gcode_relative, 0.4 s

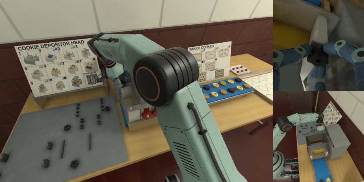R 569 118 996, 8 -30 -95, 99 -12 12, 28, tips 0 -20 146, 19 7 144, -20 16 146. Base. Camera 56 186 1437, 68 -21 -70, -29 -96 0

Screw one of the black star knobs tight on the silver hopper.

G91 G1 X0.1 Y-0.1 Z0.5 A0.2 B0.0 C-0.1 S44.0
M100 (thumb) 0.0 -25.2 6.5
M100 (index) 26.0 11.7 9.4
M100 (middle) -25.2 19.8 9.7
